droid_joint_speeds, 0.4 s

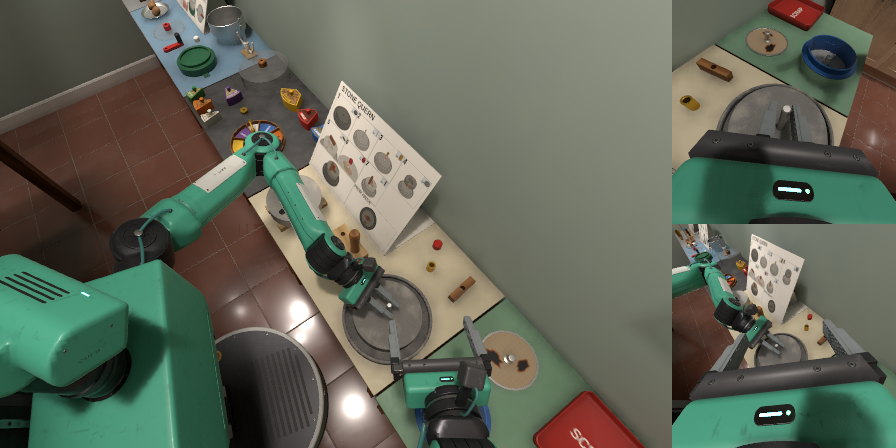R joints 59 33 -23 118 -91 81 -7, 544 -96 340, 29 84 -46, 95 -30 5, 110. L joints 70 43 -82 127 -140 48 43, 538 9 104, 51 -66 -55, -79 -61 -1, 20. Torso joints 519. Base. Camera 393 -180 924, 10 48 -87, 94 -32 -7

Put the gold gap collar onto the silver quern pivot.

[0.00, 0.00, 0.00, 0.00, 0.00, 0.00, 0.00, 0.00, 0.08, 0.23, 0.04, 0.21, 0.21, 0.04, -0.07, 0.68, 0.000, 0.000, 0.000, 0.000]
